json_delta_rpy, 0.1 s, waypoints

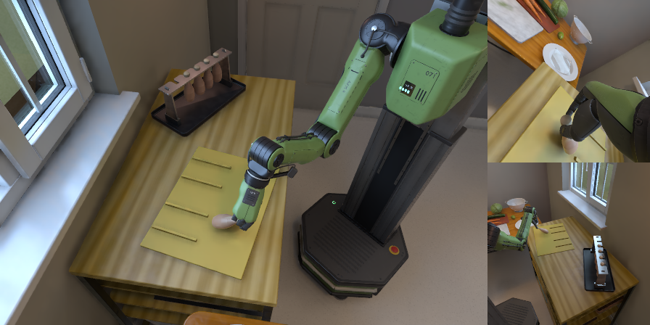R 636 -118 95, 2 -27 -96, 84 52 -13, 10, tips 15 29 124, 15 63 125, 7 44 65, -11 42 57. Base. Camera 973 243 913, -44 -48 -76, -75 67 1

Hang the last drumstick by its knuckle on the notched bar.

{"arm": {"position": {"x": 4.9, "y": -6.0, "z": 8.0}, "rotation": {"roll": -1.0, "pitch": -0.5, "yaw": 0.5}, "grip": 0.00, "thumb": {"thumb_x": -0.3, "thumb_y": 7.0, "thumb_z": -1.9}, "index": {"index_x": 0.9, "index_y": -6.4, "index_z": -1.8}, "middle": {"middle_x": 0.0, "middle_y": 0.0, "middle_z": -0.1}, "ring": {"ring_x": 0.1, "ring_y": -0.8, "ring_z": 0.5}}, "base": {"forward": -0.3, "left": 0.0, "turn_left": 0.0}}
